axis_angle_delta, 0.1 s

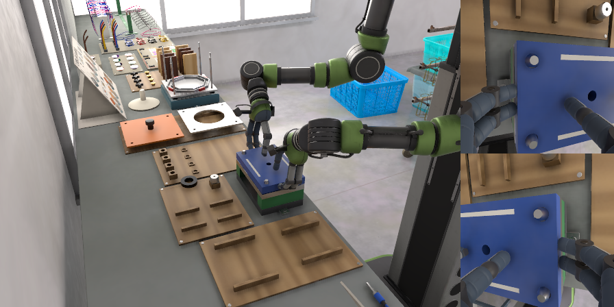R 461 -236 98, 18 35 -92, 5 -93 -35, 53, tips 0 -40 146, 12 30 145, -12 30 145. L 461 -77 98, 18 -30 -94, -8 -95 29, 52, tips 0 40 146, 12 -29 145, -12 -29 145. Base. Camera 888 746 737, -28 -81 -52, -94 34 -3

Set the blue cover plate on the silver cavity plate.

right position: -0.1 -1.2 0.6; rotation: 0.93 -0.08 0.35 0.8; gripper: 3.5; thumb: 0.0 0.0 0.0; index: 0.0 -1.5 -0.3; middle: 0.0 -2.1 -0.6
left position: 0.0 1.2 0.8; rotation: -0.90 -0.19 -0.38 0.9; gripper: 3.3; thumb: 0.0 0.1 0.0; index: 0.0 2.0 -0.6; middle: 0.0 1.7 -0.5
base: 0.0 0.0 0.0
